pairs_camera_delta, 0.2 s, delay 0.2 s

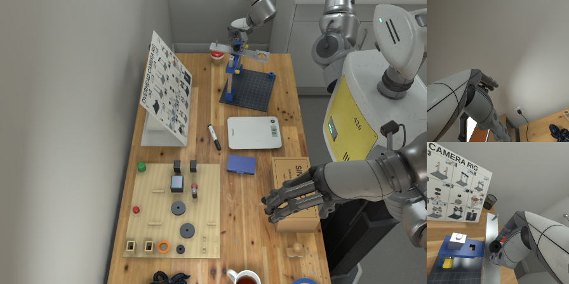R 98 -404 1525, 2 60 80, -77 -50 39, 15, tips 15 29 135, 16 71 136, 7 47 80, -11 44 71. L 147 111 624, -47 61 64, 86 17 48, 104, tips 9 10 133, 25 -112 135, 6 -113 135, -11 -113 131. Base. Camera 1229, 0 -59 -81

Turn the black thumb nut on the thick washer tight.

R: position x=+0 y=+0 z=+0 rotation rx=+0.0 ry=+1.0 rz=+1.2 grip=-15 thumb thumb_x=+3 thumb_y=+32 thumb_z=-12 index index_x=+5 index_y=-31 index_z=-13 middle middle_x=+0 middle_y=+0 middle_z=-4 ring ring_x=+0 ring_y=+0 ring_z=-3 | L: position x=+0 y=+0 z=+0
